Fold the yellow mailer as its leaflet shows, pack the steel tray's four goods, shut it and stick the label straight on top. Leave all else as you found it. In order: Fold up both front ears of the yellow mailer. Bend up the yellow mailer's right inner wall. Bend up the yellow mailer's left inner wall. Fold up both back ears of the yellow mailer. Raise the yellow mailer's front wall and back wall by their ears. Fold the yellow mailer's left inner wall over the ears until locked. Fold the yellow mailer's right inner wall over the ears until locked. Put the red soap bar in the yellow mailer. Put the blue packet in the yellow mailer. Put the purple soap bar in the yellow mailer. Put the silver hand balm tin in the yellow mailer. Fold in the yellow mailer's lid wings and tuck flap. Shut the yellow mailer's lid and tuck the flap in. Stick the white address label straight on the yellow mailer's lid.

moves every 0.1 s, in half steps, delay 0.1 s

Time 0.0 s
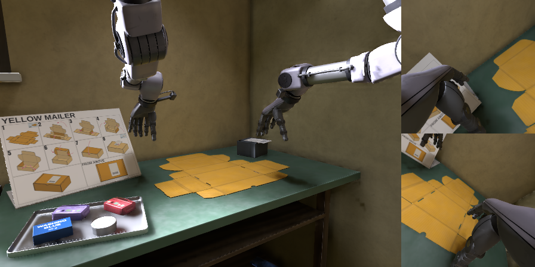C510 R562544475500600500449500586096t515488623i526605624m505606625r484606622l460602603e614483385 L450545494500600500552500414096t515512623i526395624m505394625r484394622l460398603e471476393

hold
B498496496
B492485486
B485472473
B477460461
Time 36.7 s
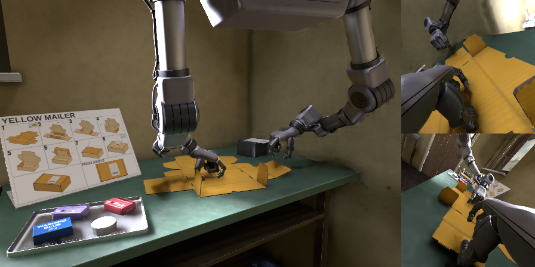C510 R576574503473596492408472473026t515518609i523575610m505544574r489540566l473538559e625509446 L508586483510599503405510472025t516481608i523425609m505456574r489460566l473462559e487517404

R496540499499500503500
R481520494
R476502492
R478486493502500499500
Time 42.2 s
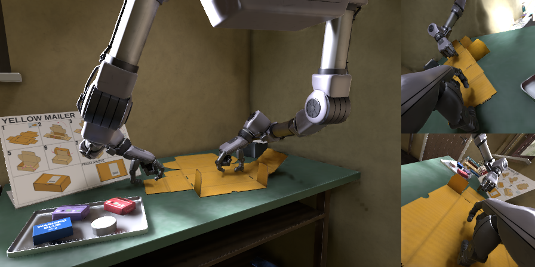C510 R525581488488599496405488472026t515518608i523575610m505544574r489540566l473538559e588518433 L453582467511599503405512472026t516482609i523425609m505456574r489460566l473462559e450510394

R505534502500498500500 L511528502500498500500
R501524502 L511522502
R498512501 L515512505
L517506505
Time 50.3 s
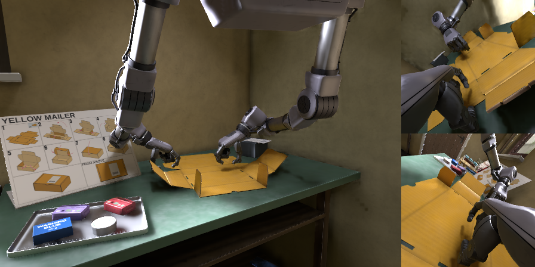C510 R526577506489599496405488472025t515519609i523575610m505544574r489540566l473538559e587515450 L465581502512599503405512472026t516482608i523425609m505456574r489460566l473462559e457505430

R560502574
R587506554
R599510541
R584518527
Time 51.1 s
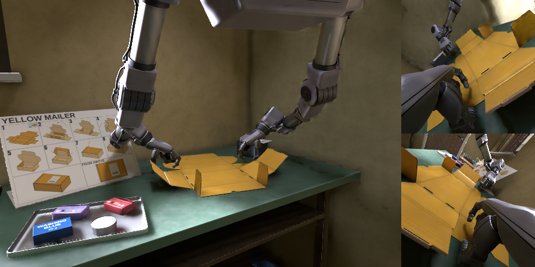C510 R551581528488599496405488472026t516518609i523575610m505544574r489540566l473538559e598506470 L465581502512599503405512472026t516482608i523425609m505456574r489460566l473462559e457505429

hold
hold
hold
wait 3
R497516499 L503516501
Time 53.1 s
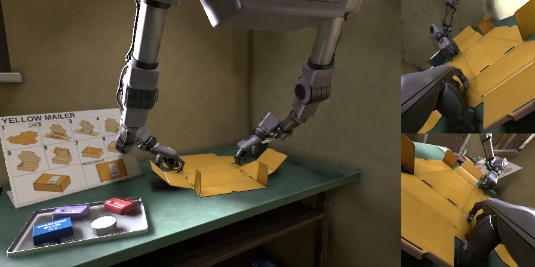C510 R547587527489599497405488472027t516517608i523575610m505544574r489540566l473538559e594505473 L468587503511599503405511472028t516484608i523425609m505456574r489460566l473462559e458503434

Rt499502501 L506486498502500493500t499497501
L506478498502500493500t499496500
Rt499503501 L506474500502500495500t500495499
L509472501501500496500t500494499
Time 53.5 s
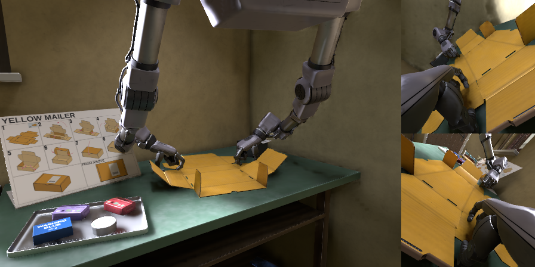C510 R547587527489599497405488472028t516516608i523575610m505544574r489540566l473538559e594505472 L469584503514599504405515472029t514485610i523425609m505456574r489460566l473462559e458504432

L514470504501500496500t501493499
Rt499504501 L519466506
L525468506
Rt499505501 L532470508t501492498
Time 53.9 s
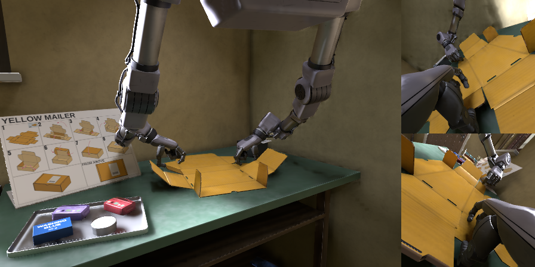C510 R547587527489599497405488472028t516516608i523575610m505544574r489540566l473538559e594505472 L471577504515599505406516472029t515485609i523425609m505456574r489460566l473462559e459506428

L539474509498500501500t501491498
L549482512497500503500t501491499
Rt499506500 L555490512498500505500
L562504514
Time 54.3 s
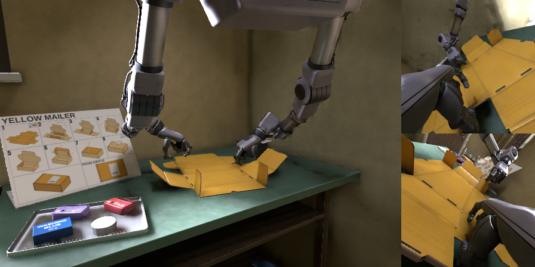C510 R547587527489599497405488472028t516516609i523575610m505544574r489540566l473538559e594505472 L478571507513599504405513471026t516482607i523425609m505456574r489460566l473462559e463508427

R499504496 L562520512i500502500
Rt498506500 L549532506t499502502
Rt499504501 L532520508500500500500t500499501i500505499m500500499r500500499l500500499
L522516507t500495499i499508497m500500497r500500497l500500498
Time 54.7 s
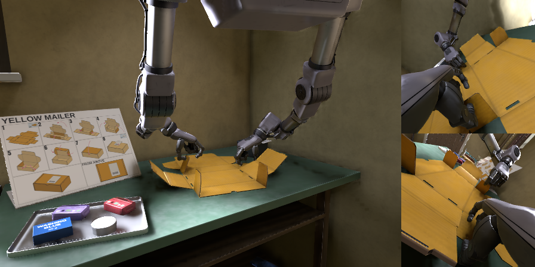C510 R548587527489599497405489472025t514519608i523575610m505544574r489540566l473538559e594505472 L489574509512599503405512471020t516477608i523427609m505456574r489460566l473462559e471509429

L519518506t500498500i500503499l500500497
L517522505t500498499i500502500m500500497r500499498
Rt500502500 L514524504t500498500
Rt501502500 L511530502i500501500
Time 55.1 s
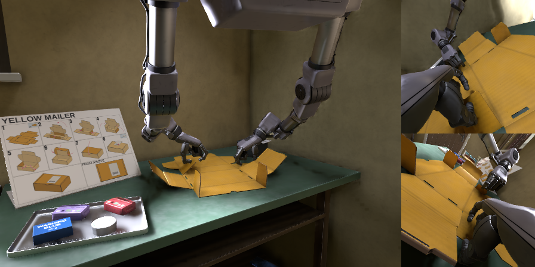C510 R547587527489599497405488472024t514520609i523575610m505544574r489540566l473538559e594505472 L493578511511599503405512471015t516474607i523432608m505456571r489460563l473462556e473508432

Rt501501500 L511534502t500498500i500502500
L509532501t500497500i500503500
Rt501501500 L504526501t500496499i500504499r500500499l500499500
Rt501501500 L503516501t500495499i500504499
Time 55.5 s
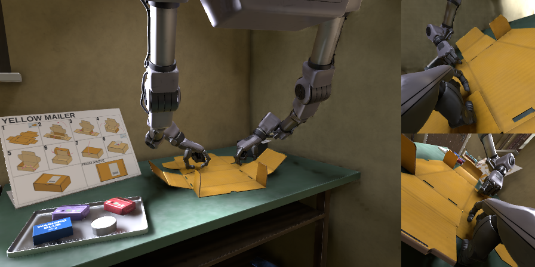C510 R547587527489599497405488472025t515519609i523575610m505544574r489540566l473538559e594505473 L496585511512599503405512471010t516471607i523434608m505456570r489459563l473462556e474506435

Rt501501500 L502510499t500495500i500504499m500500499
Li500504499l500500499
Lt499495500i500504499
Lt499494500i500504499r500500499
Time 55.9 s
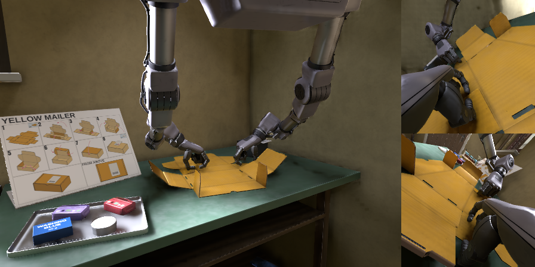C510 R547587527489599497405488471026t515518608i523575610m505544574r489540566l473538559e594505473 L495585512511599503405512471004t517467605i522440607m505456569r489459562l473462556e473505437

Lt500493500i500504499m500500499
Lt500494500i500505499m500500498r500500499l500500499
R496504495 Lt498507505i500495504m500500505r500501505l500501504
R491504493t501503500 Lt498510506
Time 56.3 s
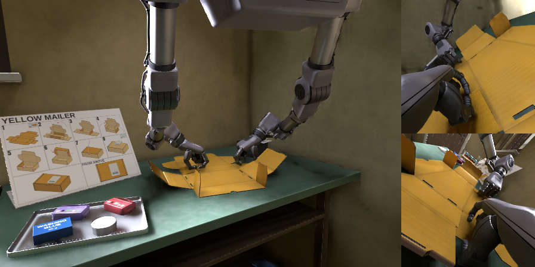C510 R547587527489599497405488472026t515518608i523575610m505544574r489540566l473538559e594505473 L495586512511599504405512471000t517461604i522444606m505456568r489459561l473462555e473505437

R487504492 Lt498512506
R484504491 Lt497511507m500500502
R484504491t501505499 Lt497511506
Lt497511507
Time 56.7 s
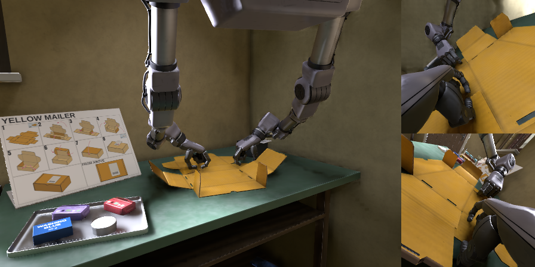C510 R546587527489599497405489472028t516516609i523575610m505544574r489540566l473538559e593505472 L497585512512599504405512471004t517466606i522438610m505456574r489460566l473463559e474505437

R487504492t500507499
Lt496511507
R487502492t500508499
R489494493498500505500 Lt495512507
R489486493t500509499
R490480495498500505500 Lt495513507
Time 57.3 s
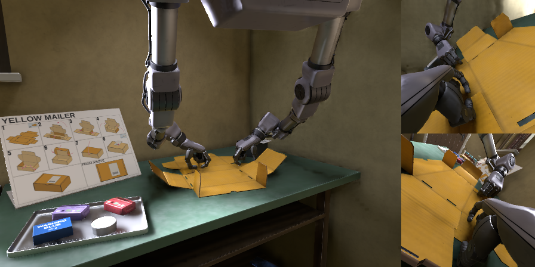C510 R546586527488599497405488472029t515515609i523575610m505544574r489540566l473538559e593506472 L497585512511599504405512471005t517467607i522438610m505456574r489460566l473463559e474506437

R487478494498500507500t501510498 Lt495514507
R485476495498498507500
R483472493498498505500t501511498 Lt494515507
R478470491497500503500t501511498
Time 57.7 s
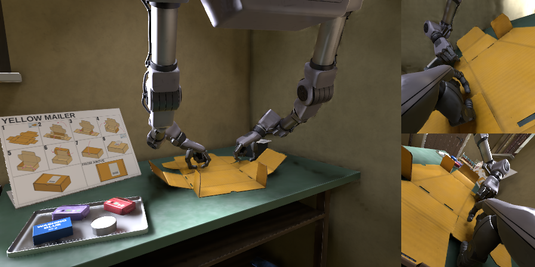C510 R546582527485599496405485472029t515516609i523575610m505544574r489540566l473538559e595506470 L497585512512599504405512471005t516467607i522438610m505456574r489460566l473463559e474506436

R473472490t501511498 Lt494515507
R468474488 Lt494515507
R461474486t501510499
R453480483499500498500 Lt494515506
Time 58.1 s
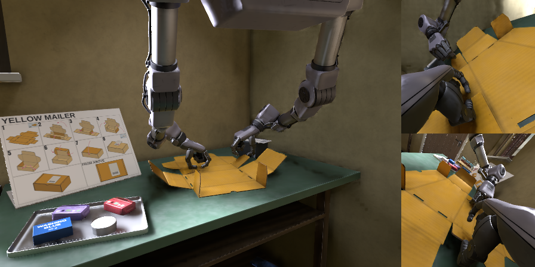C510 R543575526484599496405484472026t516518608i523575610m505544574r489540566l473538559e595508468 L497584512512599503405512471006t516468608i522438610m505456574r489460566l473463559e474506436

R449488482501500496500t500508500
R444498480501500496500 Lt494515505
R443508476501498496500t499501502i500499500
R450520478t498495503 Lt495513504
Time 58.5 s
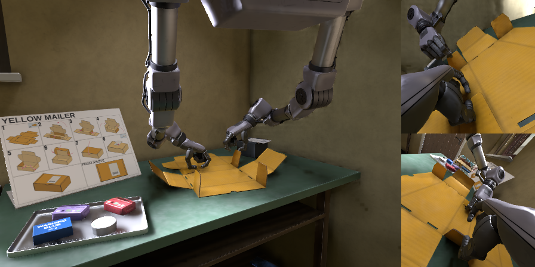C510 R534570524487599497405487472017t517527605i523575610m505544574r489540566l473538559e591510465 L497585512511599504405512471007t515469608i522438610m505456574r489460566l473463559e474506436

R459518485t499494502i500498500
R469516492t499497501i500499500 Lt497511504
R476518492t500503499i500496499m500500499r500500499l500500499 Lt498510503
R480520492m500500498r500500498l500500498 Lt499508502
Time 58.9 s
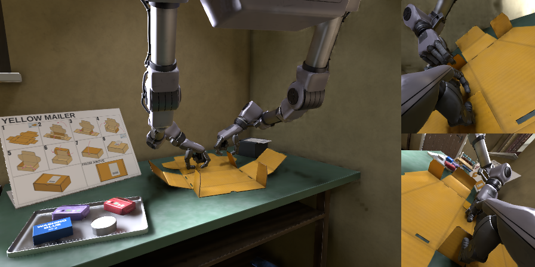C510 R525574521489599497405488471022t515521609i523573609m505544574r489540566l473538559e585510464 L496585512511599504405512471009t513472607i522438610m505456574r489460566l473463559e474506437

R485522493t501505499i500496499r500500497 L497512492
R485524493m500500498 Lt500506502
R485528495t500502500l500500499 Lt501505501
R488532496t500502500i500499500r500501499
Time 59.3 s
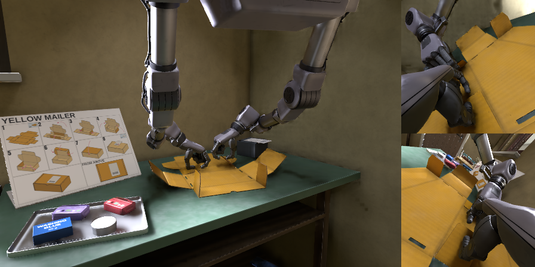C510 R521579519489599497405488471015t516526607i523569608m505544572r489540563l473538558e582509465 L496585512511599504405512471010t514473606i522438610m505456574r489460566l473463559e474506437

R494530496t500502500i500498500m500500499 L495504491t501509502i500500499
R508498499t500503500i500497500m500500499l500501499 L485480488t502500502i500504497m500500498r500500499l500500499
R523458505t500503499i500496499m500500498r500500499l500501498 L472452487t502491499i499510494m500500497r500500497l500500497
R543430512t500504499i500495499m500500497r500500497 L455426486t503481495i499515491m500500497
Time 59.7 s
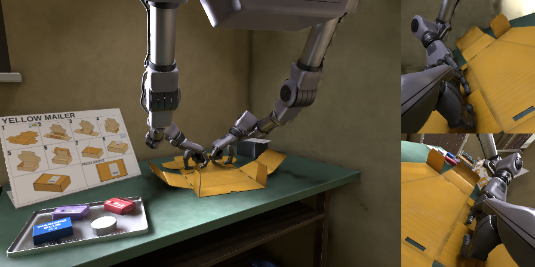C510 R520582519488599496405488471011t516529607i523567608m505544570r489541562l473538557e580508466 L495584511511599503405511471015t515477607i522439609m505456574r489460566l473463559e473507435

R552424515t499495501i500502501m500500504r500499504l500499504 L443418484t502484494i499513492m500500497r500500498
R552434515t499495502i500503502l500499504 L441430483t501494498i500503498m500500499l500500501
R543452514m500500505 L450448486t500503502i501493503m500500502r500500502l500500502
R529472509 L469470490t499510503i501485506m500500504r500500503l500500503
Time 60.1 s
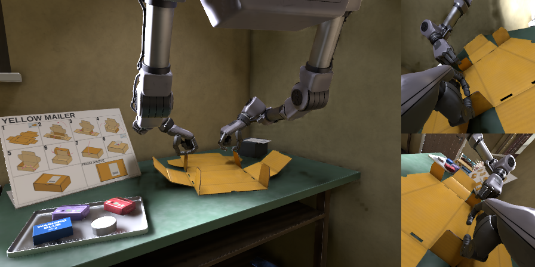C510 R530567522488599497405488471012t515527608i523566609m505544573r489540565l473537559e589510463 L484568508511599504405512471000t517464605i521449603m505456570r489460563l473463557e468509427

R512488504 L488486496i501485506
L497496499t499507502i501491503
Li500497501
hold
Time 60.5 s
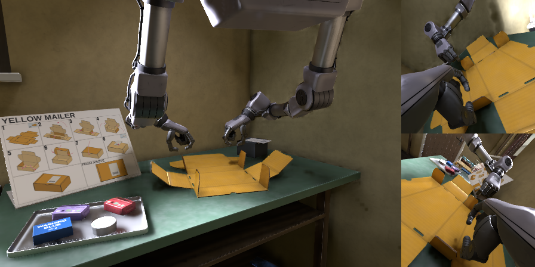C510 R534564523488599497405488471014t515526608i523567610m505544574r489540566l473538559e592510464 L480564507511599504405512471013t516473608i523433609m505456574r489460566l473463559e466509426

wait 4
L502502499
hold
hold
hold
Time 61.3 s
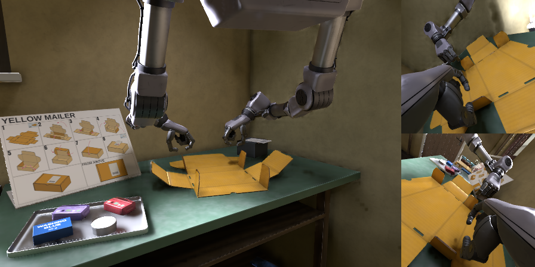C510 R534564523489599497405488471014t515526608i523567610m505544574r489540566l473538559e592510464 L480564507511599503405512471014t515474608i523433610m505456574r489460566l473463559e466509426

Lt500501502i500499502m500500501
Lt500506508i501491510m500499511r500501505l500500501
Lt499520515i502477516m500491532r500498526l501503514
Lt500529514i503470512m500463547r498471551l499489539
Lt500529506i502474503m500441537r496443549l492457547
Li501488499m500448517r495443528l487436528
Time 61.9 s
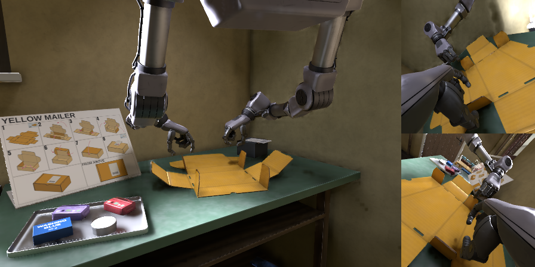C510 R534564523489599497405488471014t515526608i523567610m505544574r489540566l473538559e592510464 L480564507511599503405512471050t515493623i524409626m505446608r489457595l474465577e466509426

Lt500510498i501493499r497466506l490451505
Lm500490499r498484498l495477495
Lt500502500r499490498l498492497
Ll499496498
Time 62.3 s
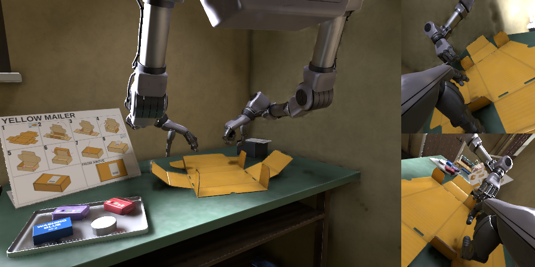C510 R534564523489599497405488471014t515526608i523567610m505544574r489540566l473538559e592510464 L480564507511599503405512471096t515512623i526394624m505395625r485400623l461403606e466509426

Rt501499501i500501502 Ll499497498
Rt500494507i501508509m500500510r500499504l500500501
Rt500482514i502522515m500512532r501499521l501498513
Rt500472514i502529513m500541547r499523548l499508537
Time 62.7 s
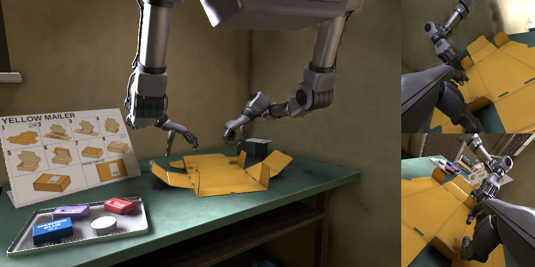C510 R534564523489599497405488471017t515524611i523569613m505543577r489540567l473538559e592510464 L480564507511599503405512471096t515512623i526394624m505394625r484393622l461401605e466509426

Rt500471508i502525506m500554538r496558550l493539547
Rt500481501i502516499m500547518r495560531l488560531
Rt500490499m500527503l489554506
Rt500495499m500512500r498518498l494529494
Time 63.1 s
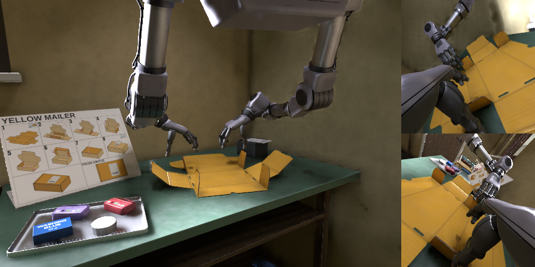C510 R534564523489599497405488471090t515493624i526602625m505594626r486587623l467572610e592510464 L480564507511599503405512471096t515512623i526394624m505394625r484393622l461401605e466509426

Rm500505499r499509499l498510495
Rl499505497
R500500489500502500500t500503501i499493501m500497500r500495500l501495502 Lt500497501i499507501m500504500r500503500l501504502
R501498466499504498500t500507501i499490501m500494500r501490500l502492503 L500498500502502499500t500494501i499510501m500507500r501507500l501507503
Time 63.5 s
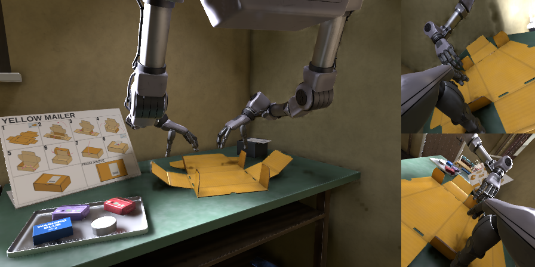C510 R534564523489599497405488471096t515488623i526605624m505606625r484606622l461599605e592510464 L480564507511599503405512471096t515512623i526394624m505394625r484393622l461401605e466509426

R501496444501506496500t500510501i499488501m500491500r501488500 L500498500t500491501i499511501m500510500r501510500l502509504
R502494434501506496500t500511501i499490500m500490500r501490500l501497501 L499498498503502501500t500490500i499510500m500511500r501510500l502509502
R499494432501506497500t500510500i500495500m500489500r500495500l500498500 Lt500490500i499510500m500511500r501510500l502508501
R499494432501506496500t500505500i500496500m500494500r500495500 L500498500502502499500t500489500i499511500m500511500r501510500l502509500
